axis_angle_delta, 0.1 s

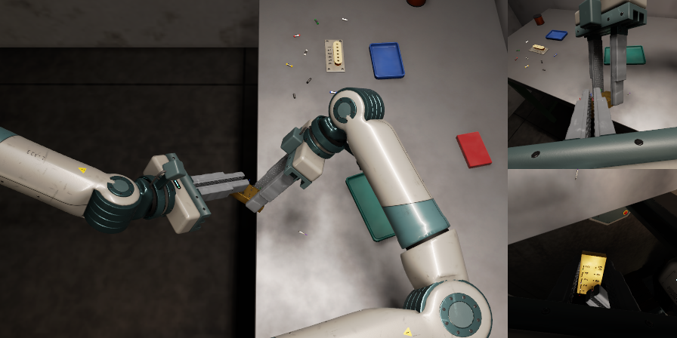R 425 -425 118, -17 65 -74, -84 29 45, 40. L 440 -393 156, 34 -74 -59, -91 -41 -1, 6. Camera 7 -387 1050, 45 -4 -89, -11 -99 -2

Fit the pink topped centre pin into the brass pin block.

right position: 0.0 -0.7 0.0; rotation: -0.37 -0.02 -0.93 1.3; gripper: 3.0
left position: -0.3 0.7 2.2; gripper: 0.8
